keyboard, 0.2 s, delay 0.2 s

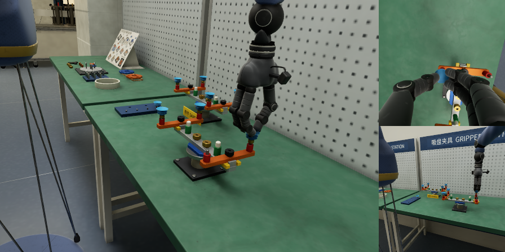R 184 265 678, 4 100 1, -86 4 -51, 11, tips 0 -17 177, 15 17 179, -15 17 178. Base. Camera 446, 2 38 92, 100 -6 0

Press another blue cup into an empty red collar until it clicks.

> f4 x11
